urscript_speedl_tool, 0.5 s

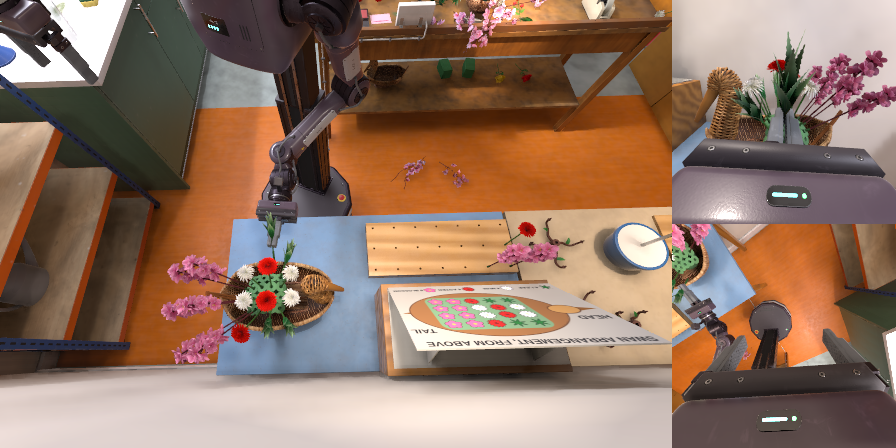R -531 424 505, 0 100 0, -92 0 39, 110. L -188 792 272, -7 -8 -99, -100 -3 7, 3. Base. Camera 960, -2 92 38, 100 2 0

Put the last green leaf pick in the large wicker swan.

speedl(in_tool([-0.001, 0.000, 0.000, 0.00, 0.00, 0.00]), a=5) # right
rq_move(0) # right
speedl(in_tool([0.001, -0.002, 0.063, -0.02, 0.01, -0.02]), a=5) # left
rq_move(254) # left
set_base([0.000, 0.000, 0.000])
